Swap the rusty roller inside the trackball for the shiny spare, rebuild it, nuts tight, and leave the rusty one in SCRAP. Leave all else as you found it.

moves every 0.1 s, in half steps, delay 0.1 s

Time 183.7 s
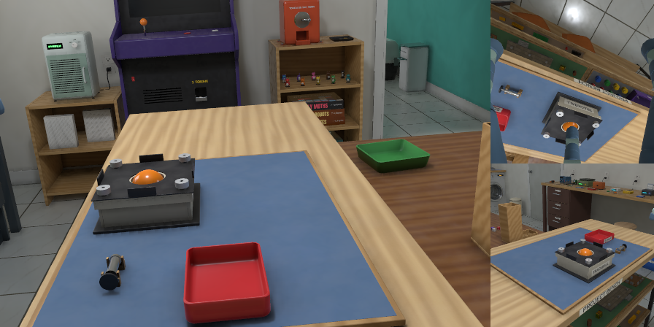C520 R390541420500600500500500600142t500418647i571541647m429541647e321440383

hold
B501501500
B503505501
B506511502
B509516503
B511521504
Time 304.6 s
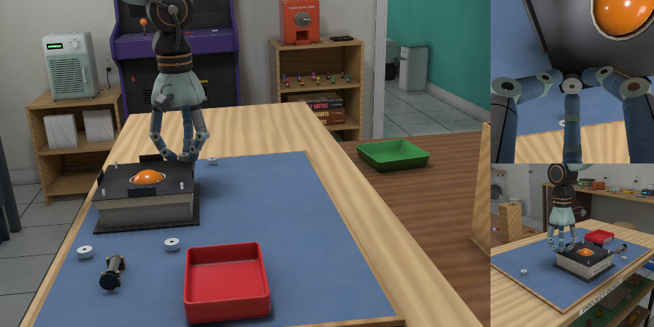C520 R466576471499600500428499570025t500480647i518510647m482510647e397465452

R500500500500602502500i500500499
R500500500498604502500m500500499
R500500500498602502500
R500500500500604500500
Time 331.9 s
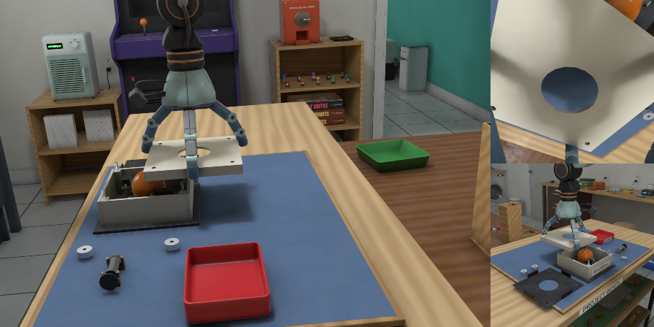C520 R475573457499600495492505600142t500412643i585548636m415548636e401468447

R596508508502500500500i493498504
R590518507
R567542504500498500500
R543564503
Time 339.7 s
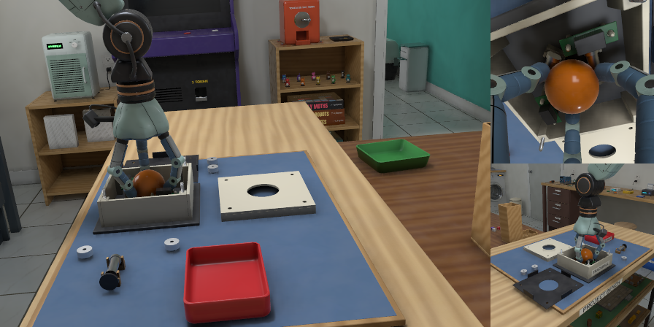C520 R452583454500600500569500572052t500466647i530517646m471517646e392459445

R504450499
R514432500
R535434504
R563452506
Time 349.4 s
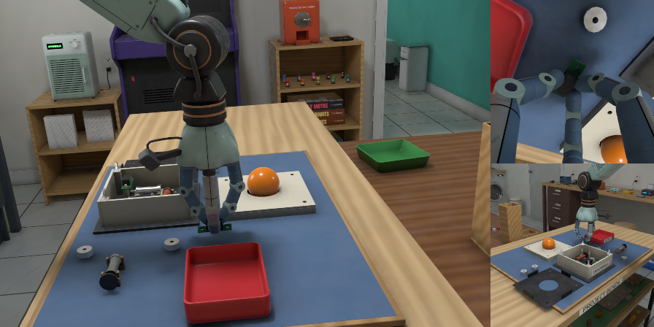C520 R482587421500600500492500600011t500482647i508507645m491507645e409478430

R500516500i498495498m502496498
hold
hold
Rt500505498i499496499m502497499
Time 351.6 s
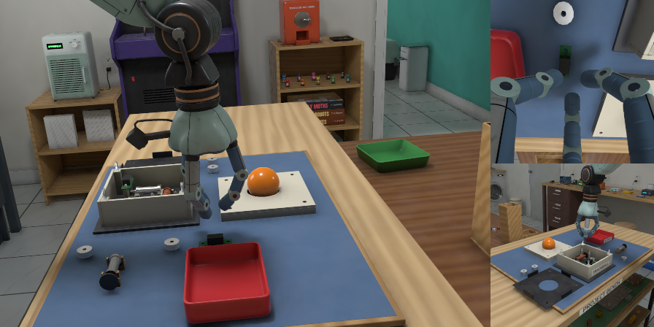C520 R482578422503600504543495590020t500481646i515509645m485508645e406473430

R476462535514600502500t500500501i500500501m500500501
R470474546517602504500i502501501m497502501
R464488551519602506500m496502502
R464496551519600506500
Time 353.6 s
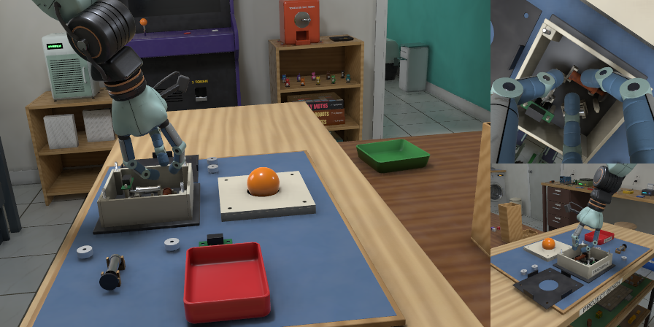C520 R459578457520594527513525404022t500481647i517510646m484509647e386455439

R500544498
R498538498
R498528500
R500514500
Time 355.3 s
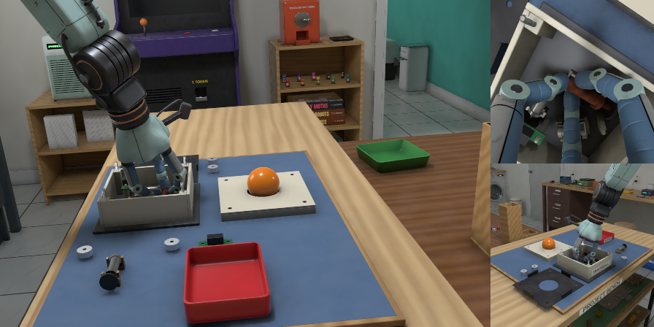C520 R458588457519594527512525404008t500489645i512505645m489506646e393460439

R502468498t500517490
R500446498m525486481
R499434496500498502500
R510430481501498504500t500514492i475490483m526488481
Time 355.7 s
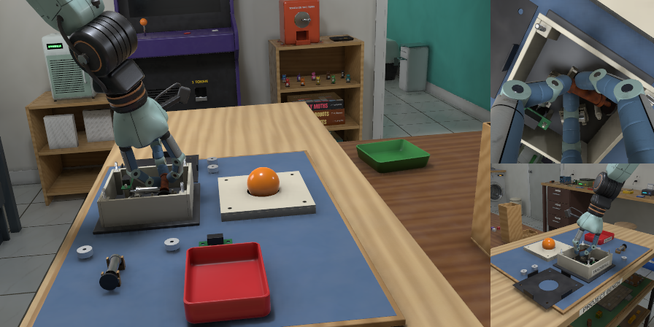C520 R458579457519594527513525404006t500491644i512505645m489505646e389457439

R519436461499500506500
R527460442499500506500
R535484427499500506500
R540496416499500508500
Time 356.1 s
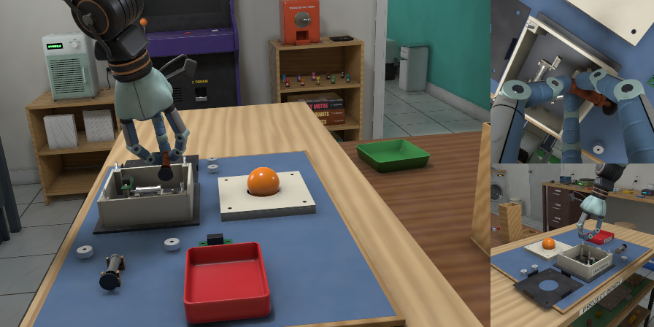C520 R463568447515595527512526404006t500491644i512506645m489505646e385454436

R541498410499500508500t500513492m527489480
R543500408499500508500
R543502408499500506500
R543502410499500506500t500513493i474491483
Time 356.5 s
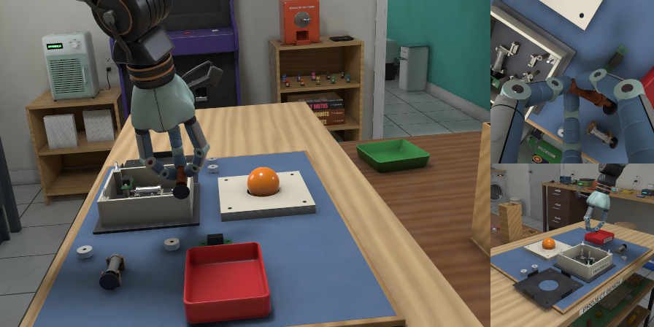C520 R472568427509596527510526404006t500491644i512506645m489505646e393461428

R541500410499500506500
R539500412499500506500
R538500417499500506500
R535504425499500506500
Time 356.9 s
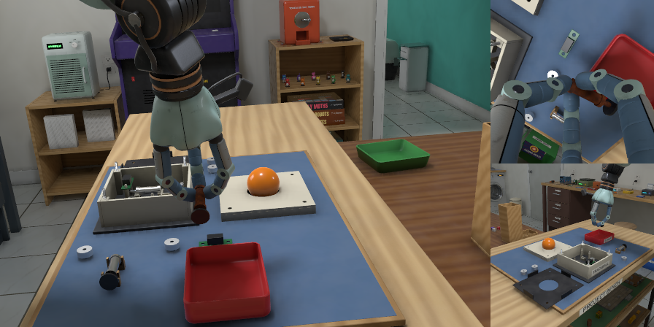C520 R481568407504596527509526404006t500491644i512506645m489505646e402472418

R532510433499500506500
R526524448499500504500t500512493i473491482m528490480
R517534462499500504500
R511536476
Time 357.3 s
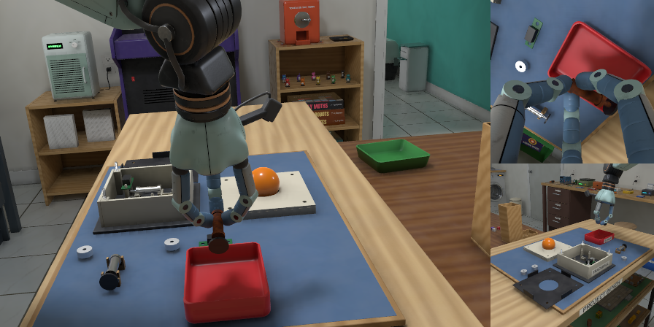C520 R487571394499596526508526404006t500491644i512506645m489505646e409485410

R505530491t500511494i474492483
R502516498
R500506500
hold
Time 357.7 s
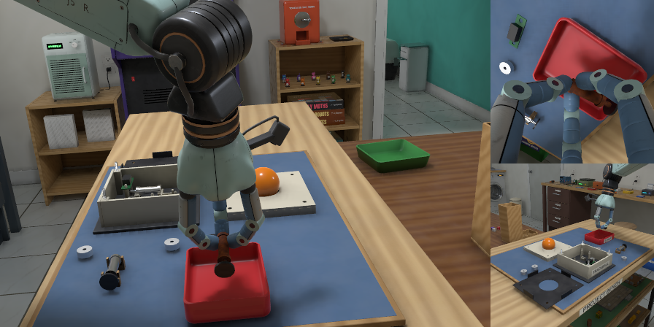C520 R488577391498597526508526404006t500491644i512506645m489505646e412491408

hold
R499512504484500500500
R497526508470498500500
R498532512466496498500
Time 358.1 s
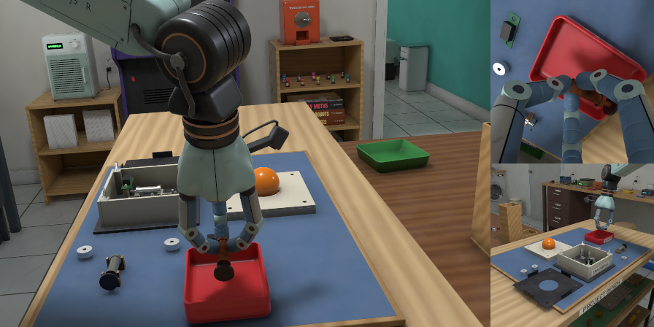C520 R487579392498598518508518402006t500491644i512506645m489505646e412490409

R497532510465496496500t500510495i473492483m529490480
R499534506473498497500
R501534504486500500500
R500532500494500501500
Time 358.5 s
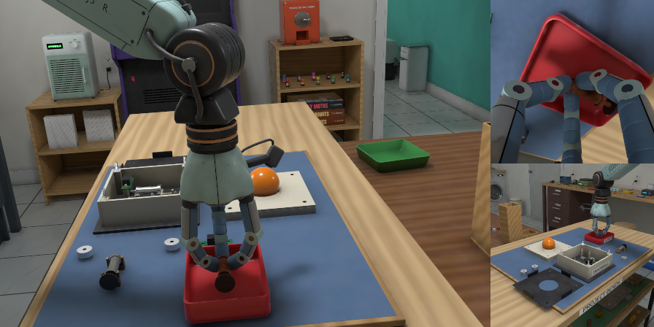C520 R487586393500600497510497401006t500491644i512506645m489505646e412486417

R500522500t500509495i472492482m529490479
R498512500
hold
hold
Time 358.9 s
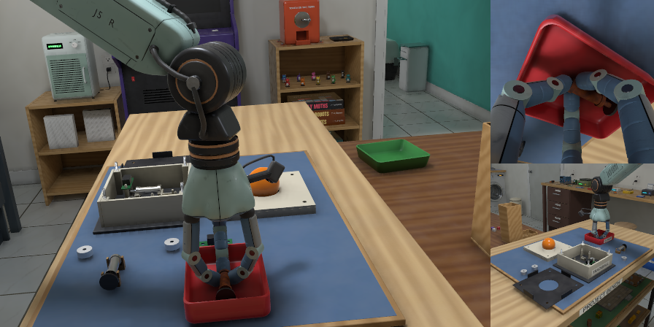C520 R487591393499600496510496401006t500491644i512506645m489505646e413488418

hold
Rt500504498i486495492m516494491
Rt500499500i499500500m501500500
Rt500498500i502501500m498501500
Rt500496500i503502500m497502500
Rt500492501i505504500m494504500
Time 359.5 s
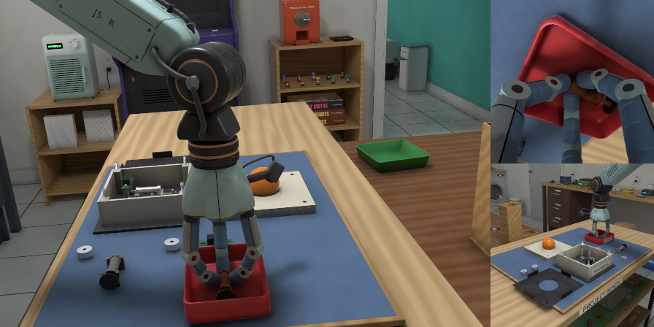C520 R487590393500600496510496401010t500490645i514507646m488506647e413488417

Rt500492501i506505500m494504499
Rt500493501i503503501m496503500
Rt500496501i501501501
R500498500
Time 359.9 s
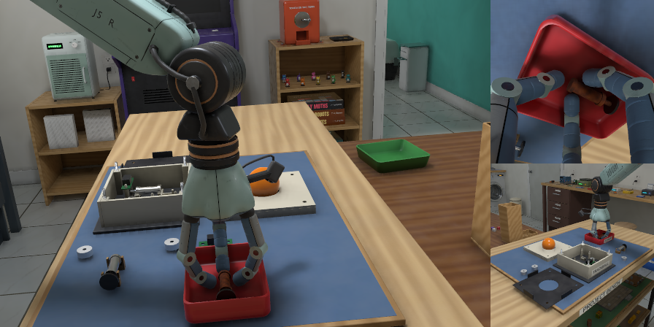C520 R487590393499600496510496401025t500481646i519511646m482510646e413488417

Rt500498501
hold
R500498500
hold
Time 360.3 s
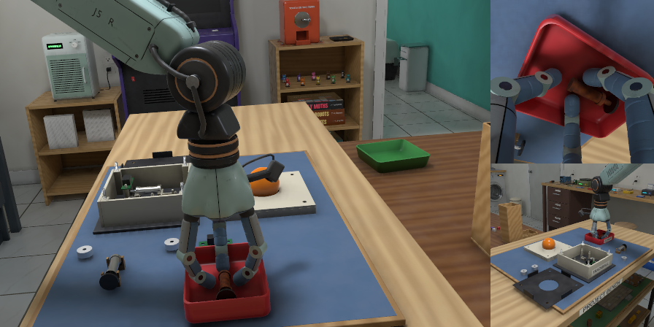C520 R487590393499600496510496401027t500479647i519511647m481510646e413488418

R500498500
hold
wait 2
R500480500
R500460500
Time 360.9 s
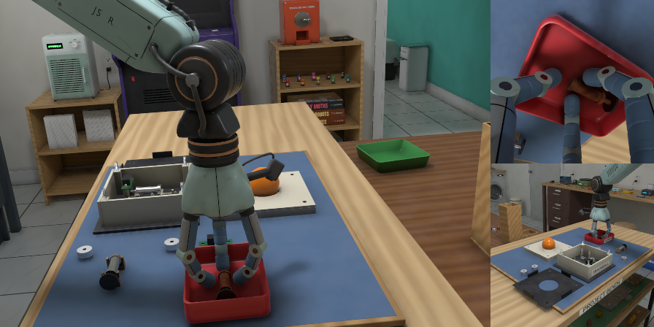C520 R487589393499600496510496401027t500478647i519511647m481510646e413488418

R494454503502500500500
R488460503506500499500
R478470505508500501500
R467482508508500501500
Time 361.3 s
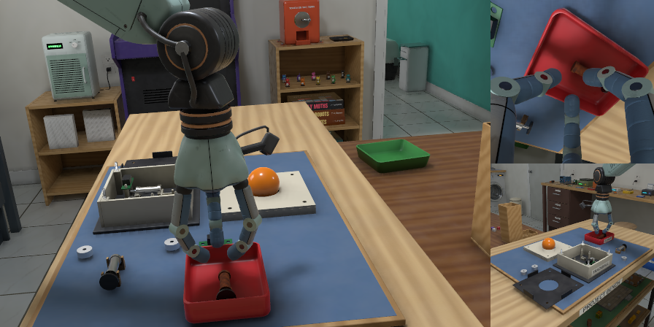C520 R485580393500600498510498401027t500478647i519511647m481510646e410482418

R461490509508502501500
R457496509510502501500
R445500513512500502500
R434500516514500502500
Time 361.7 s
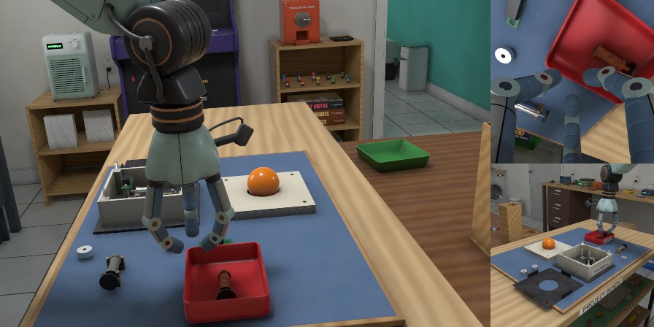C520 R476578396500600505509505401027t500478647i519511647m481510646e405475418

R430498517514502502500
R436498516512502502500
R447500515512500500500
R457502511510500501500
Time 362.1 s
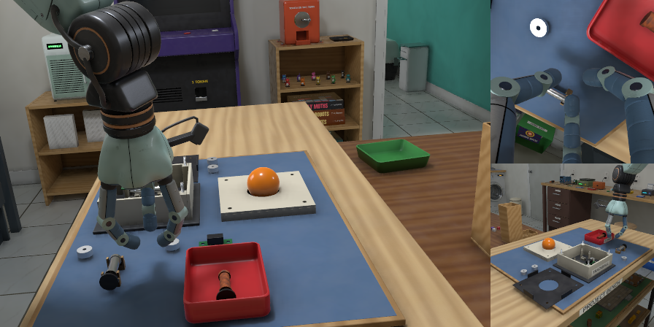C520 R461578400499599515509515402027t500478647i519511647m481510646e397467418

R465502508508500503500
R470500506506500503500
R472504505506500501500
R472506505506500501500
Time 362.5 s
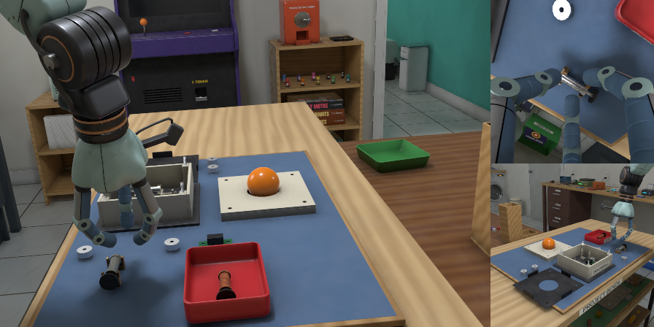C520 R454578402498598521508521403027t500478647i519511647m481510646e394463418

R474510505506502501500
R481512506
R490508503502500500500
hold
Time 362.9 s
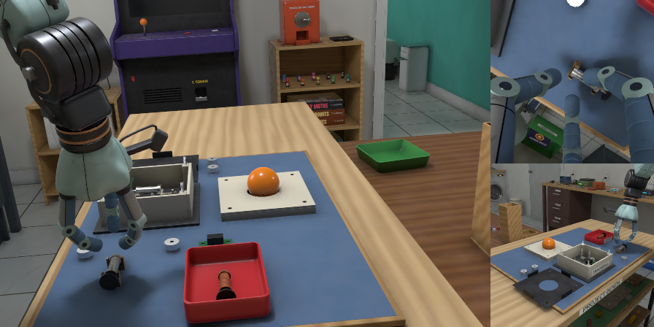C520 R449581404498597525507525403027t500478647i519511647m481510646e392462417

hold
hold
R500514500
R500528498500498502500
R500534498
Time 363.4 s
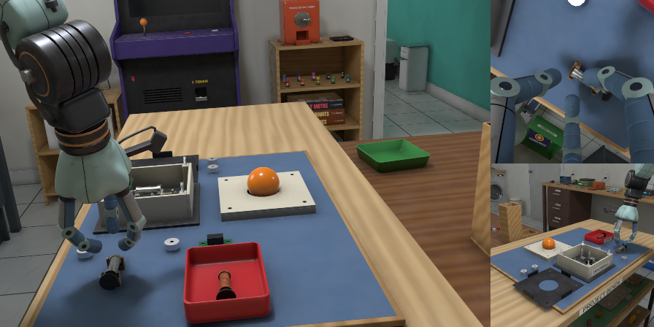C520 R449582403498597525508525403027t500478647i519511647m481510646e393463417

R500530500500500500500
R500522502
R500516500
R500510500
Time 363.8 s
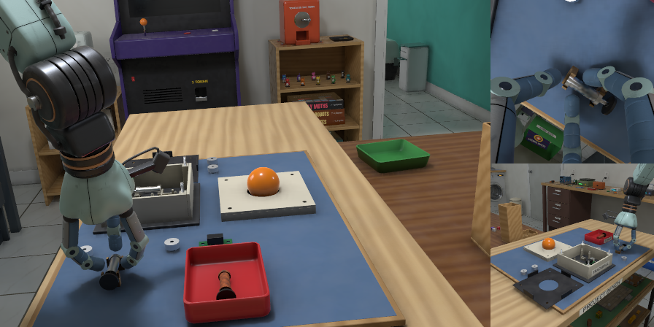C520 R449588403497597525508525404027t500478647i519511647m481510646e396466415

hold
hold
hold
Rt500505500i496497500m504498500
hold
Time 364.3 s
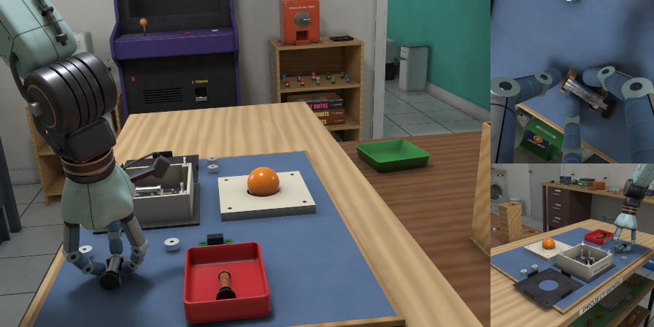C520 R449589403497597525508525404027t500479647i518511647m482510646e396467415

Rt500505500i496497500m504498500
Rt500505500i495498500m504498500
Rt500505500i495498500m504498500
Rt500505500i495497500m504498500
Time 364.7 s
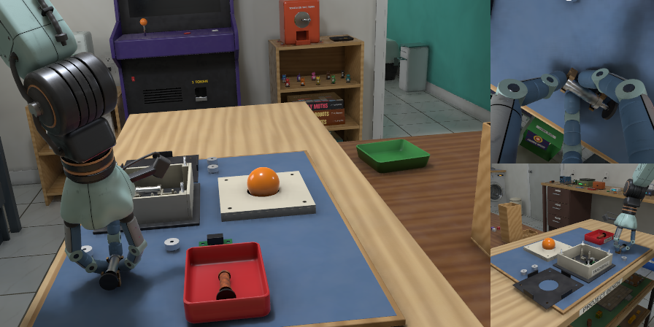C520 R449589403497597525508525404015t500485647i514508647m486508647e396467415

Rt500504498i495497497m505497498
Rt500511493i485491490m515492491
Rt500518488i476487482m523487483
Rt500520488i474487481m525486481
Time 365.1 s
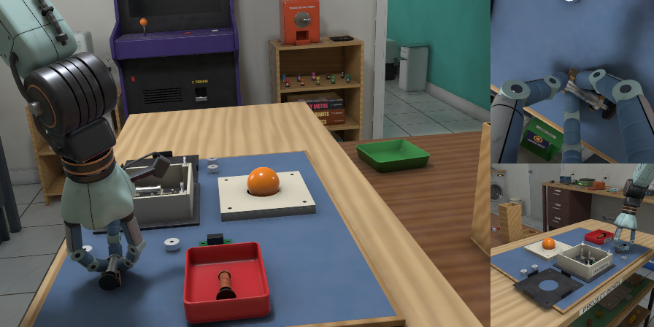C520 R449589403497597525508525404010t500488646i512505646m488506646e396467415

R500492498i475488482
R500480498t500518490m524488484
R500460498m524489483
R500440500500500498500t500515491m525489483
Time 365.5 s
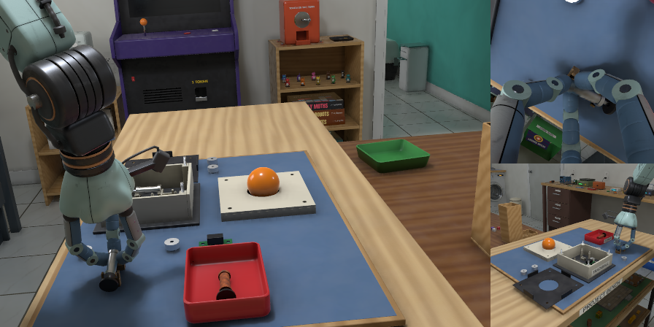C520 R449587403497597525508525404006t500491644i511505645m488505645e395466416

R502428514501502494500
R504426534501502492500
R510442559501502492500
R512470581501502494500i474488482m526490483
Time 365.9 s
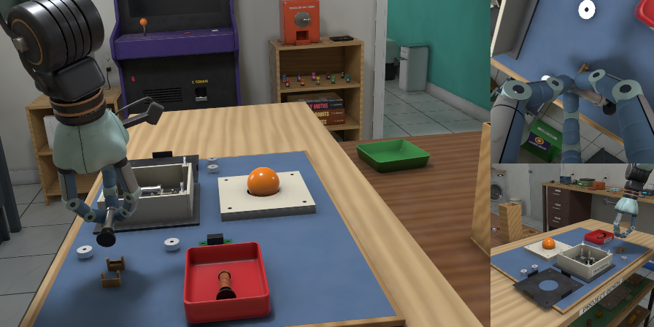C520 R450571408503597525508525403006t500491644i511505645m488505645e387458420

R516490593501502492500
R516498597501502490500
R514498595501502492500
R514500591501502492500
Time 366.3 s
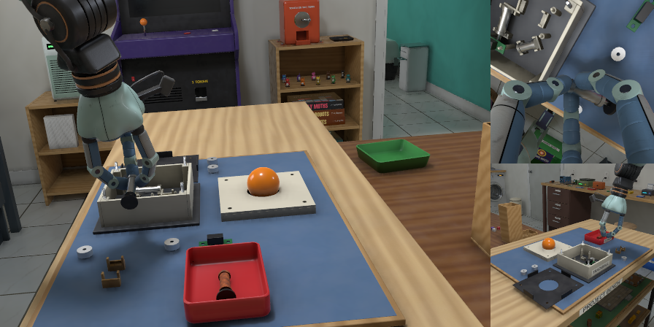C520 R453569428509596525508524403006t500491644i511505646m488505645e383453428

R515500583501502492500
R511500571501502494500t500513492i473489481m526490482
R510500561501502494500
R509502553501502494500
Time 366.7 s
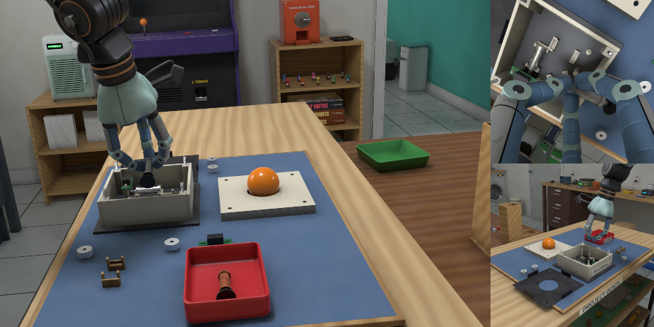C520 R456569446514596525508524403006t500491644i511505646m488505645e382452435

R508508547501502496500
R508516543501502496500i473489481m527491482
R504522534
R503524522499500496500
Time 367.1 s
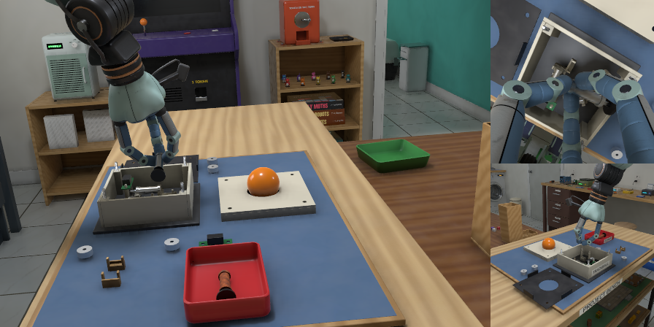C520 R458572456518595525508524403006t500492644i511506646m488506645e383453439

R501520508
R500510502t500512493i473490481
hold
hold
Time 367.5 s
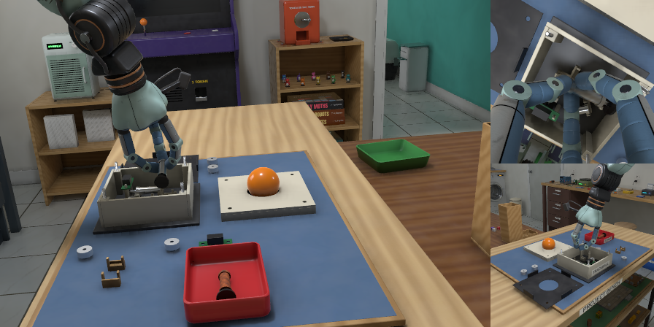C520 R459575458519595525508524403006t500492644i511506646m488506645e385454440

hold
R500514502498500498500
R500528502494500497500
R500534502492500497500t500511494m528492481
R500532500492500499500
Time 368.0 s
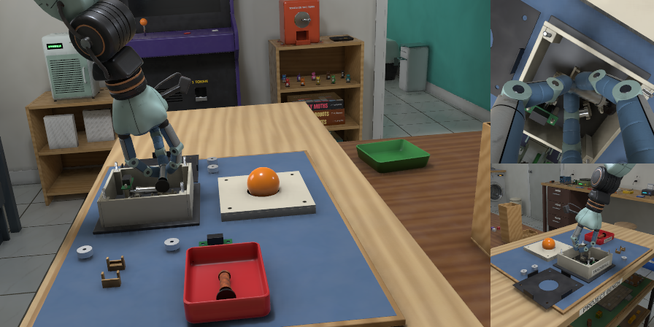C520 R459578458520595523508522403006t500492644i511506646m488506645e386455440

R500526500
R500520500
R500514500
R500508500
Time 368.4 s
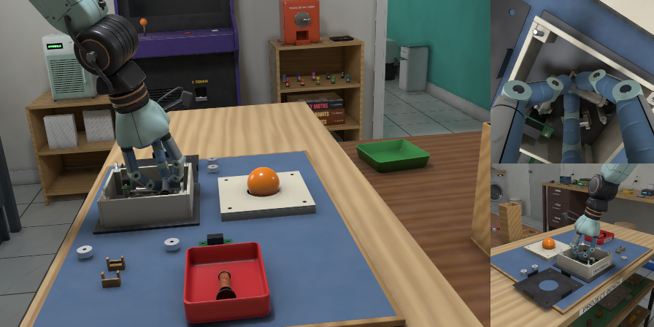C520 R459584458521596519508518402006t500492644i511506646m489506645e390458441

R500506500
R500506500t500510495i472491481
R500504498
R500502498
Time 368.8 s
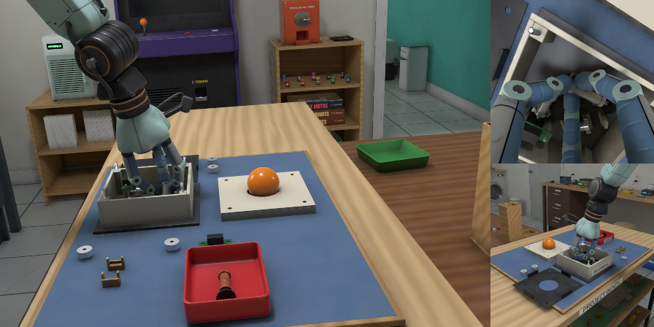C520 R459586458521596519508518402006t500491644i511506646m489506645e391458441

R500502498
R500502498
R500502498
hold
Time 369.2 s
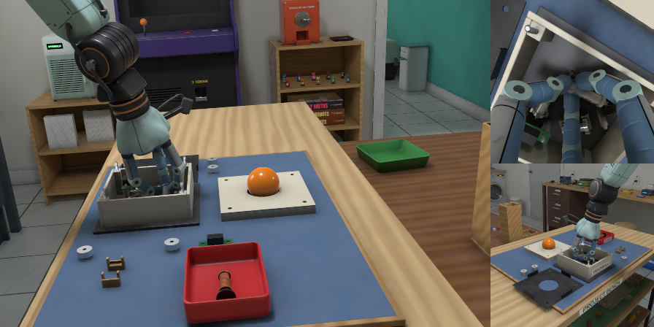C520 R459586458521596519508518402006t500491644i511506646m489506645e391459441

hold
Rt500505498i485495492m515495492
Rt500500499i499500500m501500500
R500500500t500498500i502501500m498501500
R500500500t500496500i503502500m496502500
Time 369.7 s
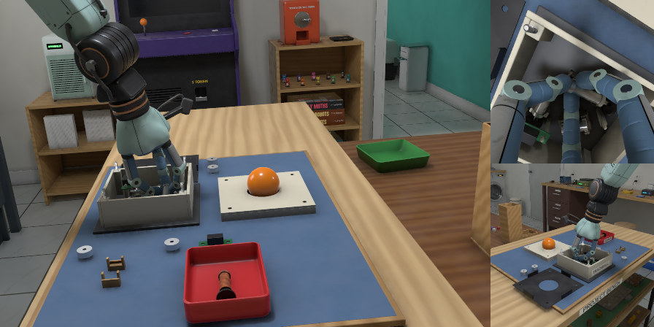C520 R459586457521596519508518402009t500490645i513506647m488506645e391459441

Rt500492500i504503499m494504500
Rt500492501i505504500m493505501
Rt500494501i503503500m496504501
Rt500496502m499501501
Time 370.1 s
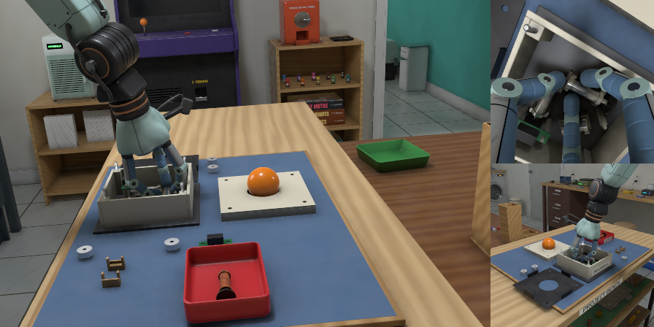C520 R459586457521596519508518402023t500482645i517510646m482510646e391459441

Rt500498501
R500498500
R500496500
R500494500
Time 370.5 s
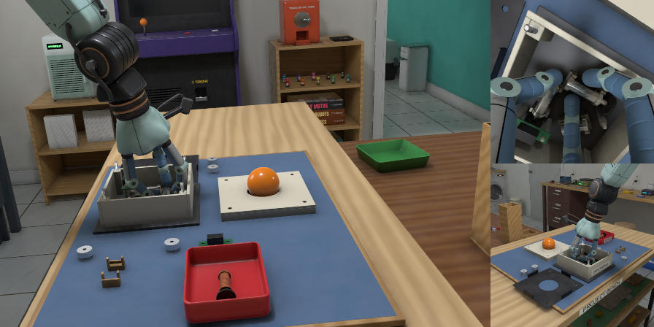C520 R459586457521596519508518402025t500480646i518511646m482510646e391459441

R500490500
R500486500
R500488500
hold
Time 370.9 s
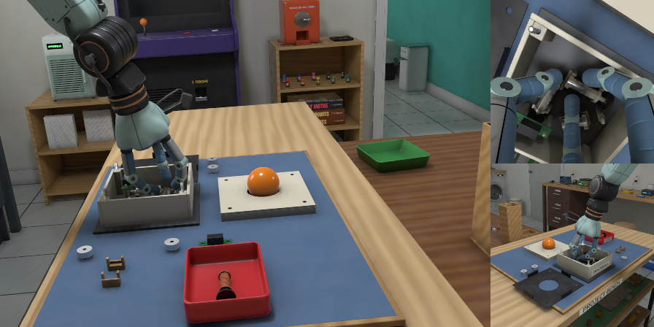C520 R459584457521596519508518402025t500480646i518511646m482510646e390458441

hold
hold
R500478500
R500458500500498500500
R500452498498492498500
